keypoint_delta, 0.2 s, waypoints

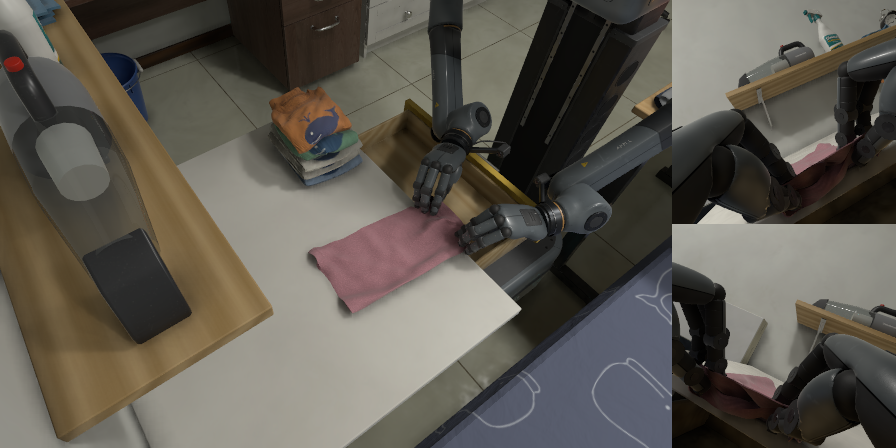R 191 735 557, -31 64 -70, -47 -74 -47, 0, tips 17 37 125, 24 52 125, 6 54 126, -13 48 121. L 245 737 490, -76 64 -7, 60 74 30, 0, tips 16 -36 125, 24 -51 125, 6 -52 125, -13 -48 121. Base. Camera 1496, 0 82 57, 100 0 0

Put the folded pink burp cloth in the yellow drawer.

R496489498505504503504505502t503530488i498482492m500489495r500500499 L496489498505504503504505502t504470488i499517493m500508496r500499500 B500500500
